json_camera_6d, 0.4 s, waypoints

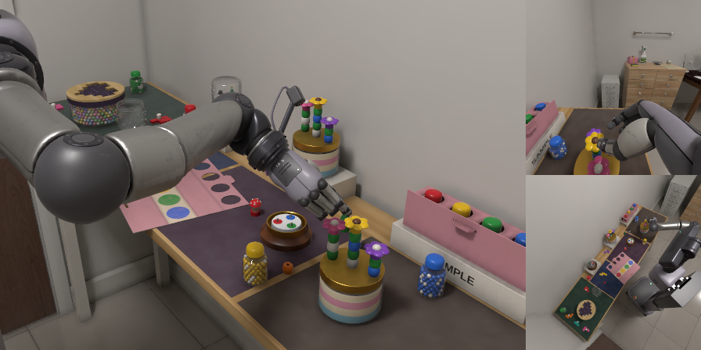R 112 42 806, 70 52 50, 27 46 -85, 10, tips 13 23 104, 13 56 106, 5 37 61, -8 34 55. Base. Camera 609, 1 -88 -47
{"arm": {"position": [0.112, 0.042, 0.806], "rotation": [0.665, -0.725, -0.180, 0.269, 0.457, -0.848], "gripper": 0.010, "thumb": [0.013, 0.023, 0.104], "index": [0.013, 0.056, 0.106], "middle": [0.005, 0.037, 0.061], "ring": [-0.008, 0.034, 0.055]}, "base": [0.000, 0.000, 0.000]}

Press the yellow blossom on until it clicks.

{"arm": {"position": [0.071, 0.017, 0.779], "rotation": [0.662, -0.728, -0.179, 0.271, 0.454, -0.849], "gripper": 0.038, "thumb": [0.013, 0.005, 0.104], "index": [0.013, 0.074, 0.106], "middle": [0.005, 0.037, 0.062], "ring": [-0.008, 0.034, 0.055]}, "base": [0.000, 0.000, -0.001]}
